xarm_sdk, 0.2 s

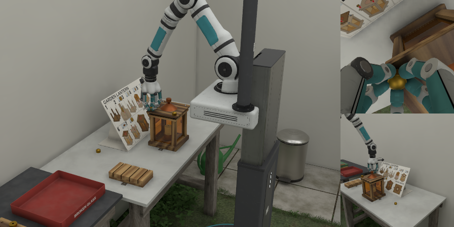R 507 -59 223, 0 0 -100, -100 -8 0, 19, tips 0 -17 146, 16 -5 145, 11 14 146, -11 14 145, -17 -6 146. Base. Camera -486 1676 1073, 41 -81 -41, -89 -45 -1
arm.set_servo_cartesian([507.0, -59.2, 222.9, -179.9, 0.3, -85.6])
arm.set_gripper_position(101)
arm.move_thumb(0.0, -16.8, 145.6)
arm.move_index(16.1, -5.1, 145.0)
arm.move_middle(10.9, 13.9, 145.7)
arm.move_ring(-10.8, 14.2, 145.2)
arm.move_little(-16.7, -6.2, 145.6)
base.move(0.0, 0.0, 0.0)

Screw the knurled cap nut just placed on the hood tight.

arm.set_servo_cartesian([506.4, -59.1, 224.1, -180.0, 0.2, -85.6])
arm.set_gripper_position(22)
arm.move_thumb(0.0, -9.8, 142.6)
arm.move_index(9.1, -4.1, 142.0)
arm.move_middle(1.9, 6.9, 140.7)
arm.move_ring(-5.8, 7.1, 141.1)
arm.move_little(-8.7, -2.2, 141.7)
base.move(-0.1, 0.0, 0.0)
